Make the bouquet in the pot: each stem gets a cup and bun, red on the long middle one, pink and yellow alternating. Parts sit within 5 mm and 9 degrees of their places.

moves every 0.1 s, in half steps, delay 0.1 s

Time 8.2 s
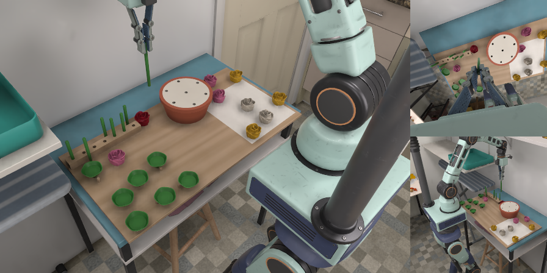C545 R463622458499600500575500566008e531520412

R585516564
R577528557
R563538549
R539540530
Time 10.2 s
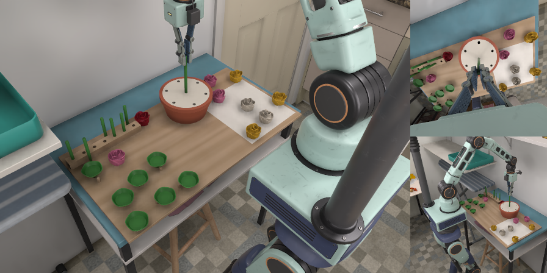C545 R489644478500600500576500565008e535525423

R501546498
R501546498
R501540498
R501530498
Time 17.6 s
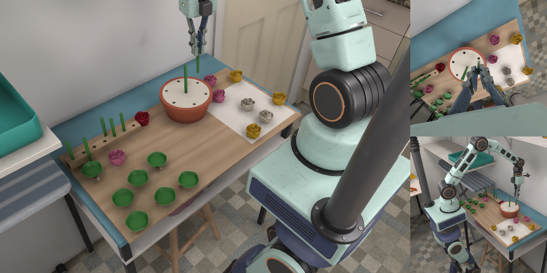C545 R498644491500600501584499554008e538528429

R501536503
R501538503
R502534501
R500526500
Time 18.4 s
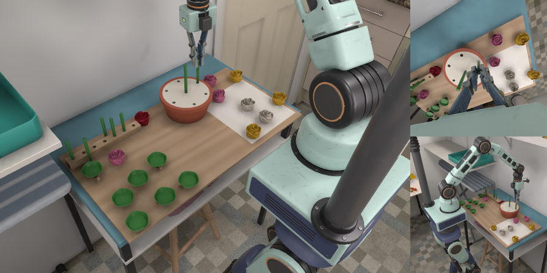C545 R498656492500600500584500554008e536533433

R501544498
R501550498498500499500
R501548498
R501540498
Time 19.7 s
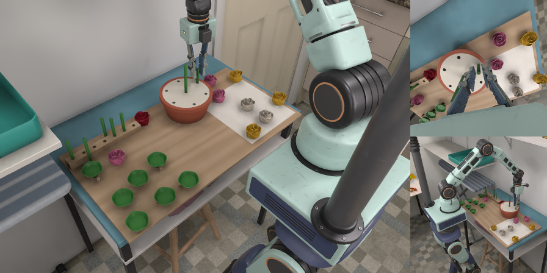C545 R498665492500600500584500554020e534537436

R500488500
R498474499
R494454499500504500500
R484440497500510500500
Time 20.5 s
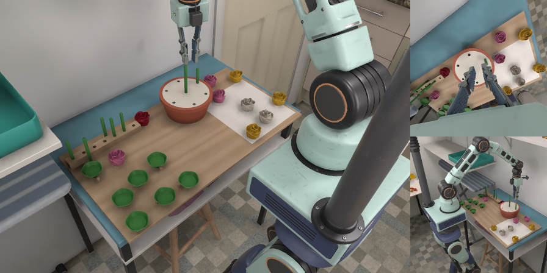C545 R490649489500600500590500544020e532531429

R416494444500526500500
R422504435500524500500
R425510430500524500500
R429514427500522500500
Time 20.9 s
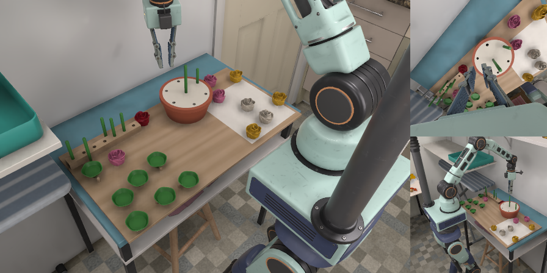C545 R474647478500600500596500528020e523532422

R431518426500522500500
R434524426502522501500
R435530428502524501500
R436534431499524502500
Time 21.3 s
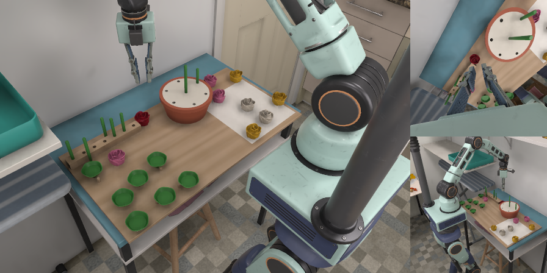C545 R457651460501600500600499509020e514534415

R442540441499524502500
R450542451500522500500
R466536470500518500500
R485528486499512502500
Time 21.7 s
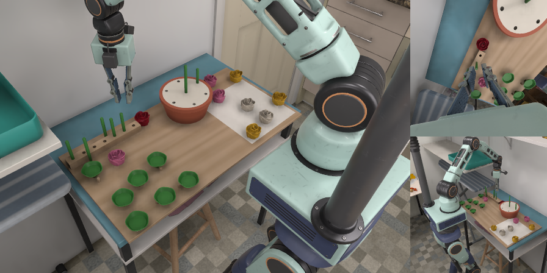C545 R445658448501600500600499493020e504540409

R497514496501506503500
R500504500
hold
hold
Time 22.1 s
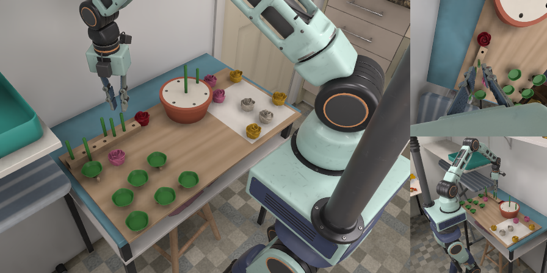C545 R442663445500600500599500485020e502542408

R502510501
R502522501
R501536503
R499542502
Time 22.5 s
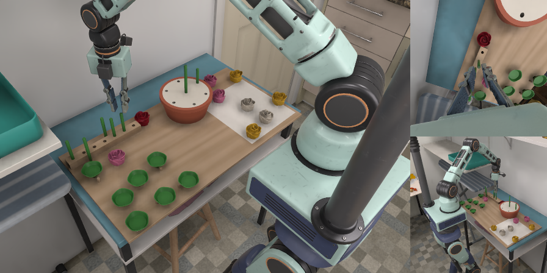C545 R442665445500600500599500485020e502543408

R500538500
R500528500
R500514500
R500504500
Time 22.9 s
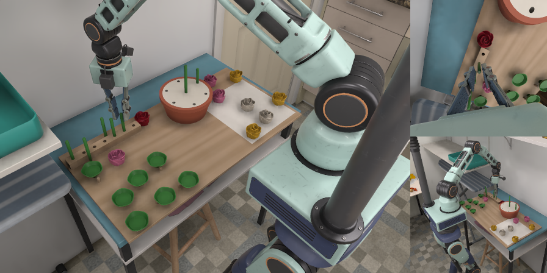C545 R442673445500600500599500485020e499547410

hold
R502500501498500499480
R500500500
R500500500500500500500
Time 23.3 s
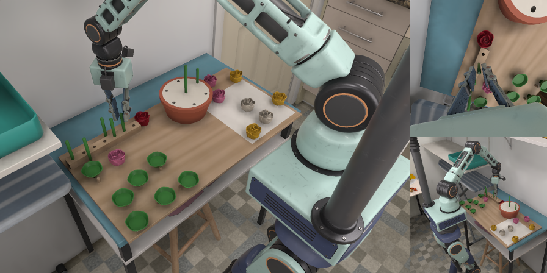C545 R442674446500600500599500485017e499548410

hold
hold
hold
R500494500
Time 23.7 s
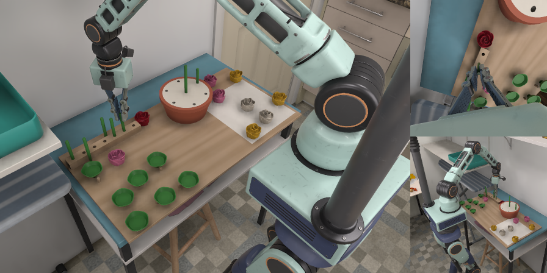C545 R442674446500600500599500485008e499548410

R500482500
R500468500
R502456501500498500500
R513448506500494500500
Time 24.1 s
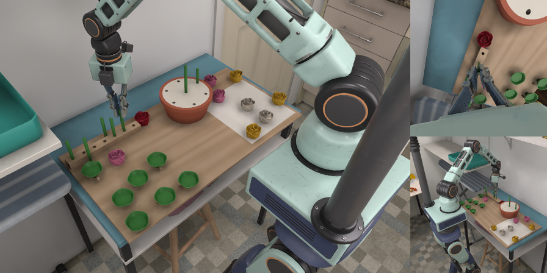C545 R442669445500600500599500485008e500546409

R528446516500488500500
R548446525498484499500
R567450532498484499500
R581452539499484497500
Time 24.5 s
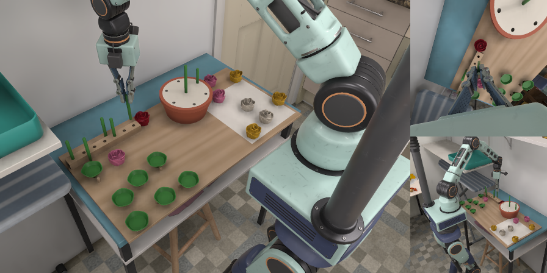C545 R450657450500600500600500495008e507537409

R586454542499482497500
R585460544498482499500
R587466545500484500500
R592468545501484498500
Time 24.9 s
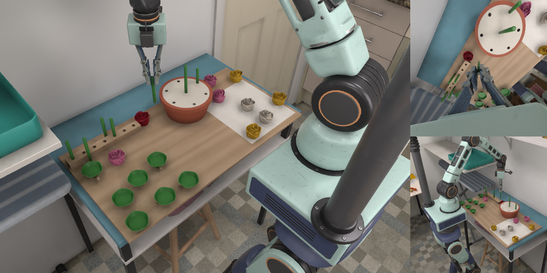C545 R469648459499600500600501508008e520527412

R592472545499484497500
R591476546499482497500
R591482546498482499500
R586490542500482500500
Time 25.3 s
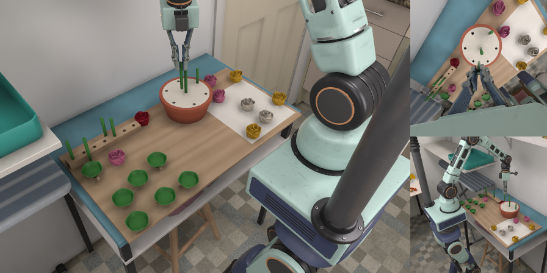C545 R489642469500600500598500521008e532521414

R581500539501482498500
R561510530501484498500
R534518517500486500500
R514516507500492500500
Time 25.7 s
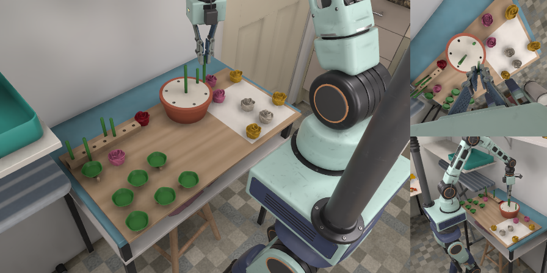C545 R504643477500600500594500533008e540519417

hold
R500502500501500498500
hold
hold
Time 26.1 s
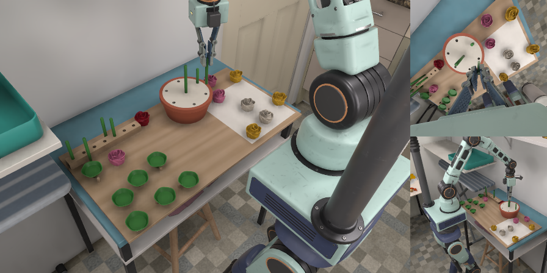C545 R505644477500600500593500536008e541520418

R501510503
R501524503
R499534502
R500538500
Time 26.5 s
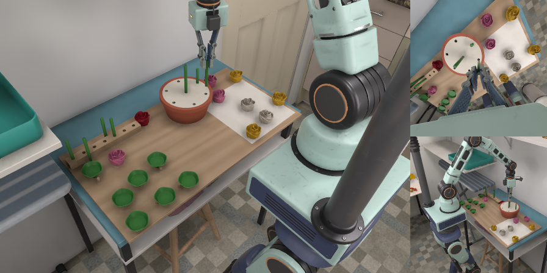C545 R505647477500600500593500535008e540521420

R501534498
R501526498
R500520500
R500518500
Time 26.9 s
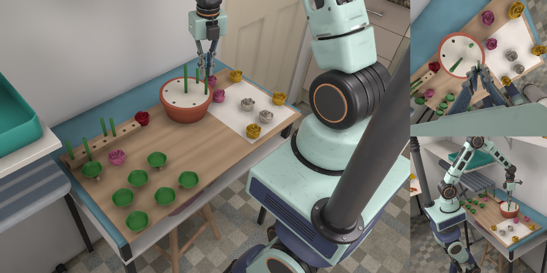C545 R505654477500600500594500535008e538524423

R500524500
R501532498
R501540498
R500542500
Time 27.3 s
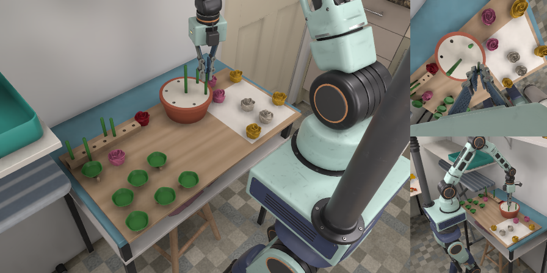C545 R505659477500600500594500535008e536526425

R501538498
R501532498
R501522498
hold
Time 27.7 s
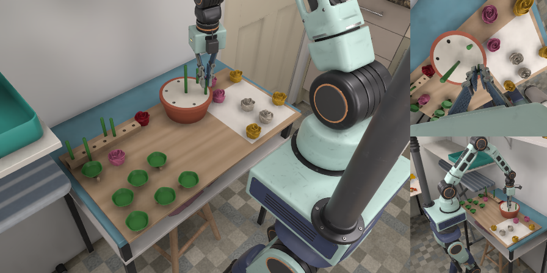C545 R505664478500600501594500535008e534529428

hold
R501510498
R501504498498500499512
R501502498
hold
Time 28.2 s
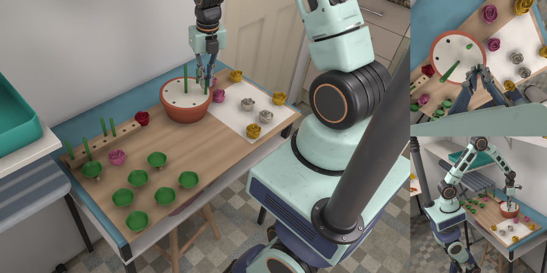C545 R505665477500600500594500535014e534529428

hold
R499496502
R499486502
R498472499500498500500
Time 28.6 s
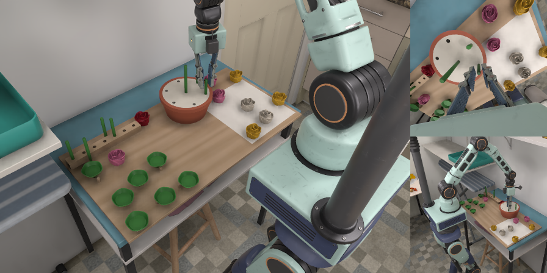C545 R505664477500600500594500535020e534529428

R493452496500494500500
R482436491500488500500
R456436476500480500500
R432450462500476500500
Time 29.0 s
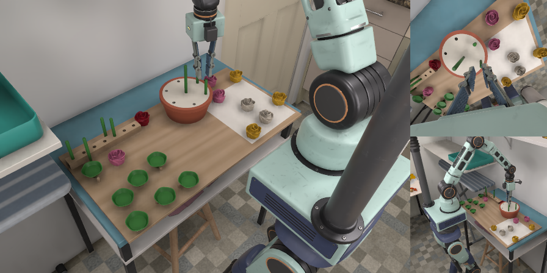C545 R502653476500600500591500542020e537524423

R413470455500474500500
R407484453500474500500
R405496449500474500500e468510493
R406504450500476500500
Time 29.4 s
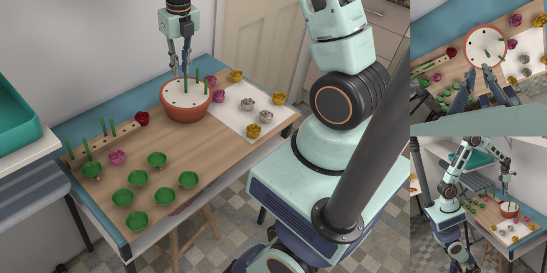C545 R483646466500600500581500559020e533523417

R406510450497476501500
R406514450499476502500
R406520450500476500500
R409524449500476500500
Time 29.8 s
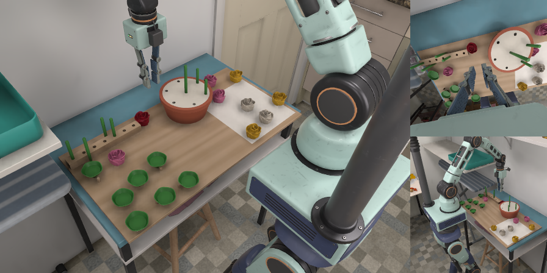C545 R463649455501600500569500572020e524527416

R410528452499476502500
R412534453499476502500
R421542457501476503500
R433544463501476503500
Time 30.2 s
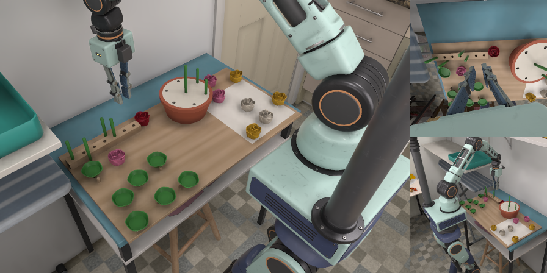C545 R444655444501600500555500584020e511536415

R456538476499480502500
R478528489500486500500
R495516497
R500504500501498503500
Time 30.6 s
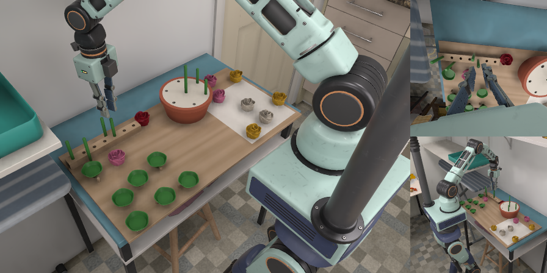C545 R436663440501600500543500590020e504545415

R502500501
hold
R500502500
R501510498
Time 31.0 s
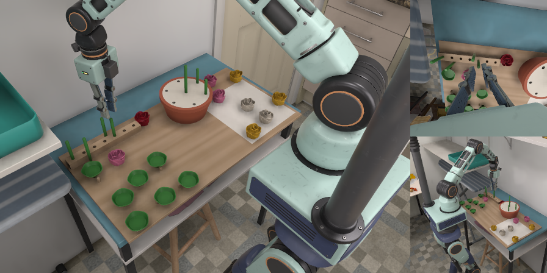C545 R436663440500600500543500590020e504544415

R501522498
R501534498
R501542498
R501538498
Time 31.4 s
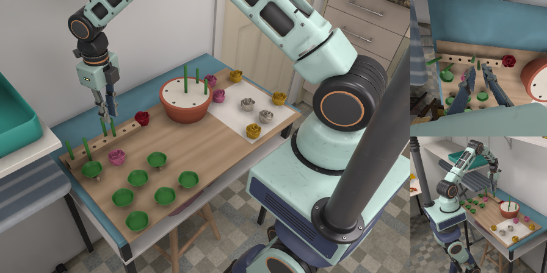C545 R436667439500600500543500590020e503547415

R500528500
R500514500
hold
hold
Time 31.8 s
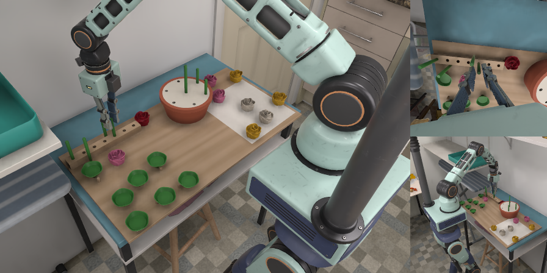C545 R436674439500600500543500590020e501550416

R498500499500500500480
hold
R500500500
hold
hold
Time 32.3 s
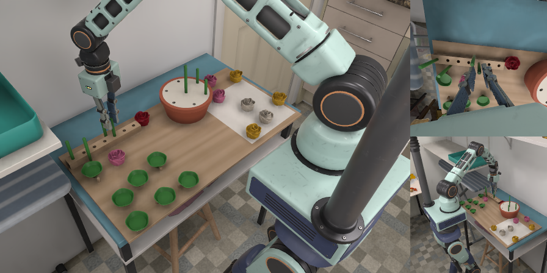C545 R436674439500600500543500590020e501550416

hold
hold
hold
R500498500
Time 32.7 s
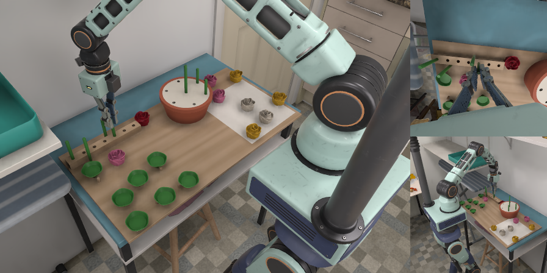C545 R436674439500600500543500590008e501550416

R500488500
R500474500
R500460500
R503452504500502500500
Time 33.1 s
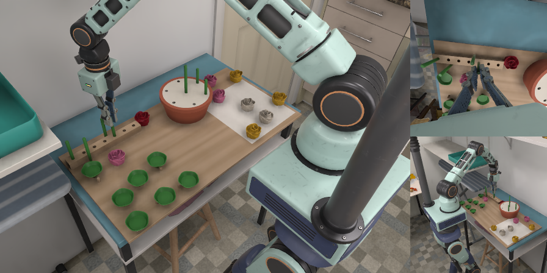C545 R436671439500600500543500590008e501548416

R515448519
R530448535498504499500
R543446552498506499500
R555448565
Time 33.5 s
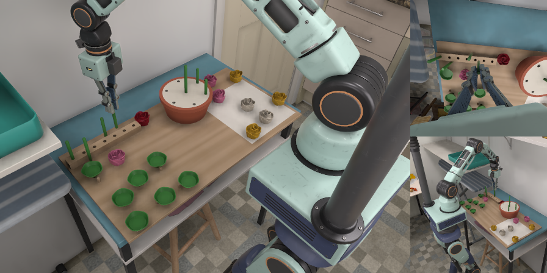C545 R439660443500600500545500590008e507542416

R562452573500504500500
R562460573500506500500
R562464575
R565468576501504498500
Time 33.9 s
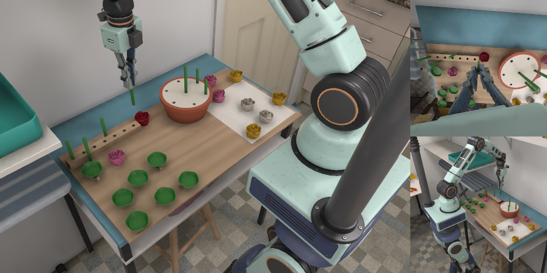C545 R452650458499600500548501588008e517535420

R567472577501506498500
R564474578
R566478579500504500500
R567486577498506499500
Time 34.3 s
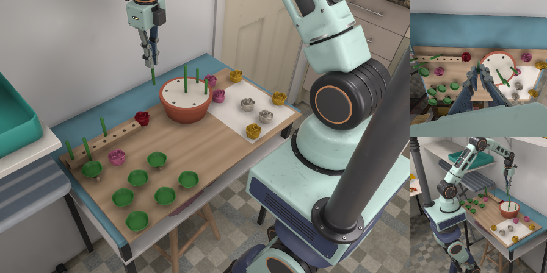C545 R466643475500600500550500586008e526532426

R561496572501506498500
R552506561501504498500
R535514542
R517518520500502500500
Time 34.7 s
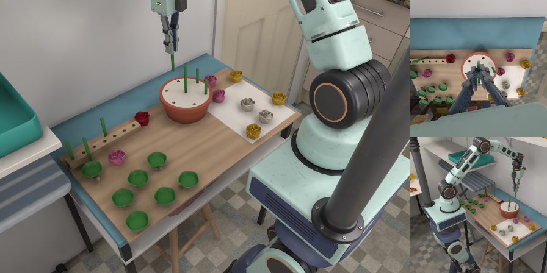C545 R480642491500600500554500584008e531534432

R506514505
R500504500
hold
hold
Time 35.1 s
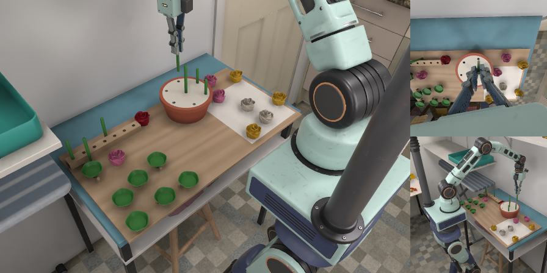C545 R482644493500600500554500584008e532535434

R500510500
R501524498
R500534496
R500538496
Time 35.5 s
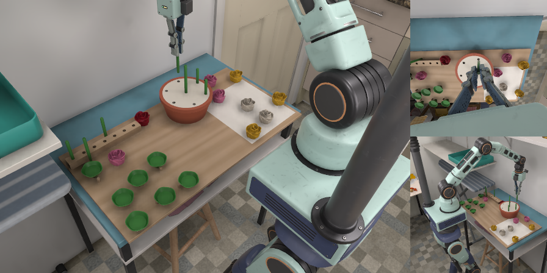C545 R482647493500600500554500584008e532536434

R499534497
R501526498
R501520498
R500520500
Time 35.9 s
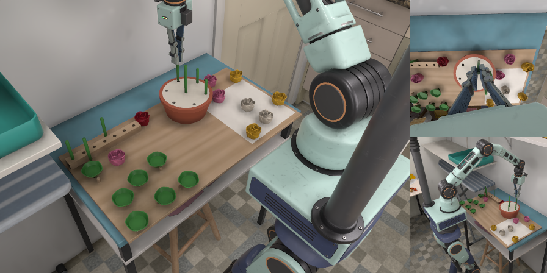C545 R482654493500600500554500584008e530539436

R499524502
R501534498
R501544498
R501552498
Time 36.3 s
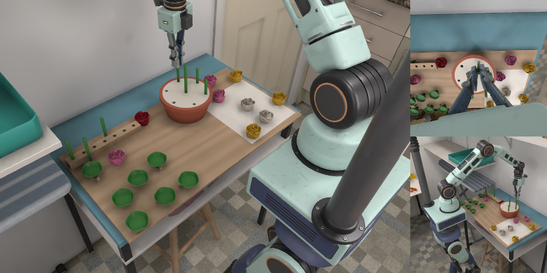C545 R482657493500600500555500584008e529540437

R501550498
R501542498
R501532498
hold
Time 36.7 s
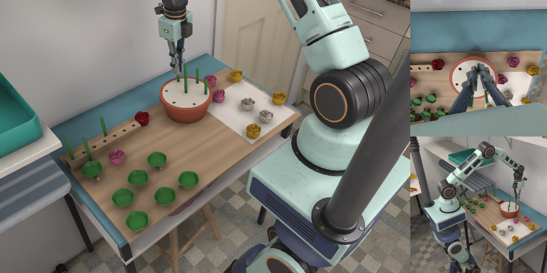C545 R482664493500600500555500584008e528543439

hold
R499510497
R499504497500500500512
hold
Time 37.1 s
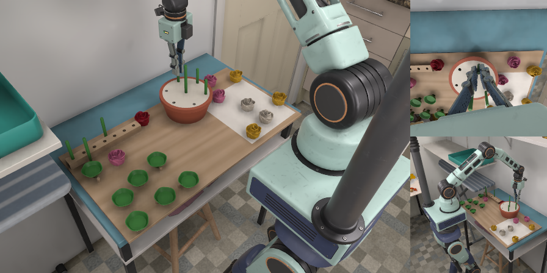C545 R482664493500600500555499584008e528544439

hold
hold
R502496501
R502486501
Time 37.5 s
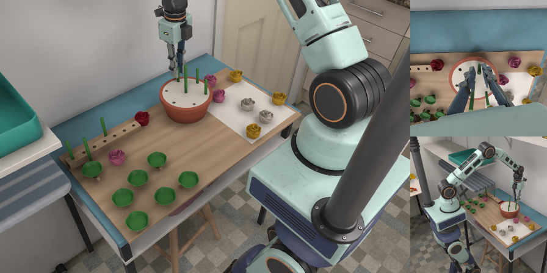C545 R482665493500600500554500584020e528543439

R500472500
R500460500
R495452497
R482456482498502499500
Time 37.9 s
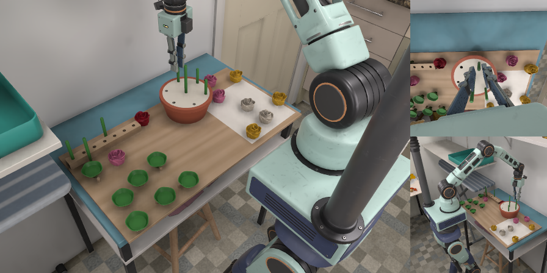C545 R482658493500600501554499584020e529541437

R463462466
R444472446500504500500
R430482433
R425492426500502500500
